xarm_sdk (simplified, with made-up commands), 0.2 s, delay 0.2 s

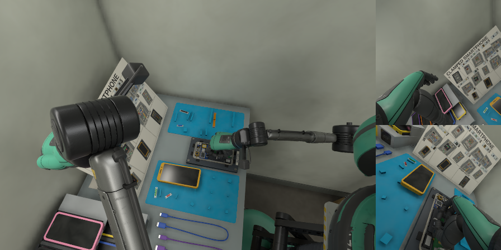R 399 -235 868, 1 1 -100, 100 4 1, 0, tips 18 38 106, 20 52 108, 7 45 63, -10 43 56, -22 41 51. L 603 40 1253, 0 0 -100, -100 0 0, 96, tips 15 12 123, 21 -106 124, 4 -106 125, -13 -107 122, -28 -104 102. Base. Camera 377 127 1617, 20 -51 -84, -94 -35 -1
right.set_servo_cartesian([399.4, -235.3, 867.7, 179.5, -0.5, 92.3])
right.set_gripper_position(0)
right.move_thumb(17.7, 37.6, 106.0)
right.move_index(19.8, 51.7, 107.8)
right.move_middle(6.6, 45.2, 62.7)
right.move_ring(-9.8, 43.1, 55.7)
right.move_little(-21.7, 41.4, 51.0)
left.set_servo_cartesian([602.7, 39.8, 1253.5, 179.8, 0.0, -90.0])
left.set_gripper_position(850)
left.move_thumb(15.1, 12.0, 123.1)
left.move_index(21.1, -105.7, 124.2)
left.move_middle(4.0, -106.2, 125.3)
left.move_ring(-12.5, -106.9, 121.5)
left.move_little(-28.1, -104.4, 102.2)
base.move(0.0, 0.0, 0.0)

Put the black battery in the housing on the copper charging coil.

right.set_servo_cartesian([398.9, -234.7, 865.7, 179.7, -0.5, 92.4])
right.set_gripper_position(35)
right.move_thumb(17.9, 32.8, 106.0)
right.move_index(19.5, 57.2, 108.3)
right.move_middle(6.6, 45.2, 62.6)
right.move_ring(-9.9, 43.3, 55.5)
right.move_little(-20.9, 40.5, 51.7)
left.set_servo_cartesian([603.3, 39.7, 1253.2, 179.8, 0.0, -90.0])
base.move(-0.1, 0.1, 0.0)
